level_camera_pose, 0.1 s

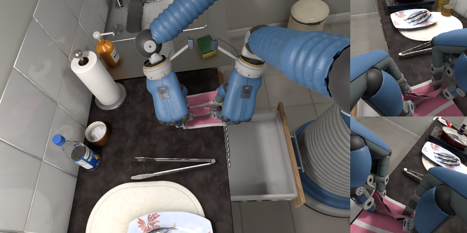R -119 823 451, 13 98 15, 5 14 -99, 0, tips 24 50 197, 32 74 198, 11 73 100, -19 69 90. L -18 828 457, -43 87 26, 3 -27 96, 0, tips 23 -52 196, 33 -74 197, 11 -73 101, -19 -69 90. Camera 1774, -18 86 48, 98 20 0
R470706363513598515505514401000t500500500i500500500m500500500r500500500 L495707364457587526503473596000t500500500i500500500m500500500r500500500

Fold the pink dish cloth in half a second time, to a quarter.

R470706363513598514505513401000t505521494i503480491m500499501 L496707364458587525502474596000t506476492i504523489m500500499r500500499
